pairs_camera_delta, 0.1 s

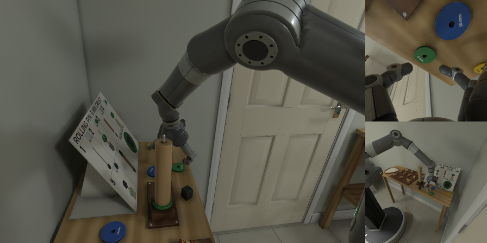R -21 144 832, 10 78 62, -78 -33 53, 56, tips 0 -41 164, 30 125 157, 0 38 166, -30 125 157. Camera 526, 5 -91 -41

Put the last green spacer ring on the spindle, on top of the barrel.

position x=+0 y=+0 z=+0 rotation rx=+0.1 ry=-0.2 rz=+0.1 thumb thumb_x=+0 thumb_y=+0 thumb_z=+0 index index_x=+0 index_y=+1 index_z=+0 middle middle_x=+0 middle_y=+1 middle_z=+0 ring ring_x=+0 ring_y=+1 ring_z=-1
